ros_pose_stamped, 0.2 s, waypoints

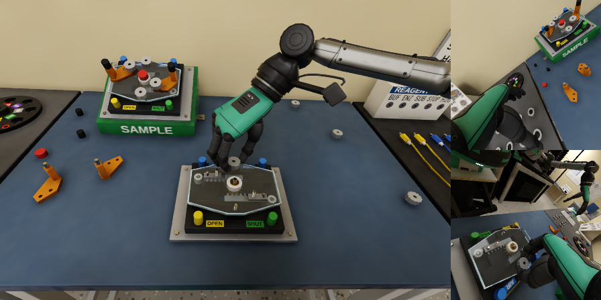R 455 -136 68, -1 3 -100, -26 96 3, 23, tips 15 28 124, 23 66 125, 6 65 126, -10 40 66, -21 39 59. L 496 346 154, 0 0 -100, -99 17 0, 96, tips 15 12 123, 21 -106 124, 4 -106 125, -13 -107 122, -28 -104 102. Base. Head -16 32. Camera 176 -24 378, 69 -23 -69, -26 -96 6
right_pose: {position: {x: 0.4554, y: -0.1365, z: 0.0683}, orientation: {x: 0.132, y: -0.991, z: -0.015, w: 0.002}}
right_gripper: {position: 0.0227}
right_thumb: {thumb_x: 0.0151, thumb_y: 0.0281, thumb_z: 0.1243}
right_index: {index_x: 0.0234, index_y: 0.0664, index_z: 0.1249}
right_middle: {middle_x: 0.0060, middle_y: 0.0652, middle_z: 0.1256}
right_ring: {ring_x: -0.0097, ring_y: 0.0399, ring_z: 0.0662}
right_little: {little_x: -0.0213, little_y: 0.0394, little_z: 0.0594}
left_pose: {position: {x: 0.4962, y: 0.3460, z: 0.1538}, orientation: {x: -0.645, y: 0.764, z: 0.001, w: 0.000}}
left_gripper: {position: 0.0960}
left_thumb: {thumb_x: 0.0150, thumb_y: 0.0121, thumb_z: 0.1230}
left_index: {index_x: 0.0211, index_y: -0.1057, index_z: 0.1242}
left_middle: {middle_x: 0.0039, middle_y: -0.1064, middle_z: 0.1255}
left_ring: {ring_x: -0.0125, ring_y: -0.1069, ring_z: 0.1215}
left_little: {little_x: -0.0281, little_y: -0.1044, little_z: 0.1022}
base: {forward: 0.0000, left: 0.0000, turn_left: 0.000}
head: {pan: -0.273, tilt: 0.558}

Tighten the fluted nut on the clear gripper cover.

right_pose: {position: {x: 0.4558, y: -0.1364, z: 0.0689}, orientation: {x: 0.050, y: -0.999, z: -0.015, w: 0.001}}
right_gripper: {position: 0.0149}
right_thumb: {thumb_x: 0.0161, thumb_y: 0.0371, thumb_z: 0.1223}
right_index: {index_x: 0.0234, index_y: 0.0634, index_z: 0.1249}
right_middle: {middle_x: 0.0060, middle_y: 0.0602, middle_z: 0.1236}
right_ring: {ring_x: -0.0097, ring_y: 0.0399, ring_z: 0.0642}
right_little: {little_x: -0.0210, little_y: 0.0390, little_z: 0.0590}
left_thumb: {thumb_x: 0.0150, thumb_y: 0.0120, thumb_z: 0.1231}
left_middle: {middle_x: 0.0039, middle_y: -0.1063, middle_z: 0.1255}
head: {pan: -0.275, tilt: 0.556}
